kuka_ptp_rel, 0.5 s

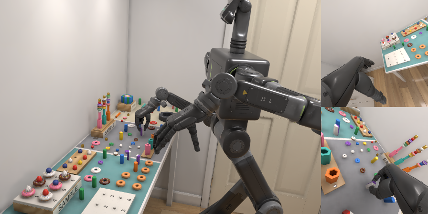R joints -10 12 13 123 26 -79 -16, 353 -283 844, 0 0 -100, 97 23 0, 3, tips 15 34 124, 16 60 126, 6 44 69, -10 40 61, -21 39 55. L joints 93 116 -78 133 87 -66 19, 276 441 1112, 0 0 -100, -100 0 0, 96, tips 15 12 123, 21 -106 124, 4 -106 125, -13 -107 122, -28 -104 102. Torso joints 367. Base. Camera 409 1195 1503, -9 -94 -33, -99 7 7

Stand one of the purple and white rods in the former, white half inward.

R: PTP_REL {A1 2.48, A2 1.97, A3 1.99, A4 6.02, A5 1.30, A6 -8.13, A7 4.05}
R: GRIP(0.0)
R: SET_middle({middle_x 0.1, middle_y 0.2, middle_z -4.3})
R: SET_ring({ring_x 0.2, ring_y -0.2, ring_z -3.1})
R: SET_little({little_x -0.6, little_y 0.1, little_z -1.5})
